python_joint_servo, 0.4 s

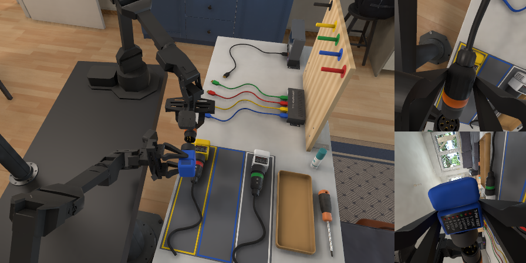R joints 83 48 81 -97 85 35, 326 27 152, 100 3 4, 4 -9 -100, 52. L joints 48 12 99 1 67 -43, 331 167 149, 1 -4 -100, 100 0 1, 37. Camera 399 -417 847, -5 63 -78, 100 8 0
right.servo_j([1.444, 0.838, 1.418, -1.700, 1.475, 0.603])
right.gripper.move(0.052)
left.servo_j([0.832, 0.204, 1.733, 0.020, 1.167, -0.748])
left.gripper.move(0.037)

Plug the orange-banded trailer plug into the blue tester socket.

right.gripper.move(0.042)
left.servo_j([0.858, 0.203, 1.736, 0.009, 1.116, -0.713])
left.gripper.move(0.027)
